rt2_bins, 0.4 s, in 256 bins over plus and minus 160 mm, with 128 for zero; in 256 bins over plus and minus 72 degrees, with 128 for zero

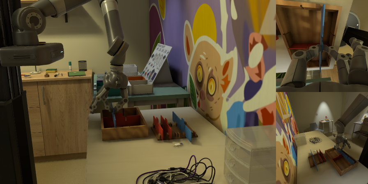R 420 -28 108, -12 1 -99, -98 -17 11, 0, tips 0 -11 175, 30 95 176, 0 9 177, -30 99 175. Camera 561 -1250 482, -2 97 -24, 100 2 -2

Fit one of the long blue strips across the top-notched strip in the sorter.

0 128 128 120 127 128 128 255 128 128 128 128 128 128 128 128 128 128 128 128
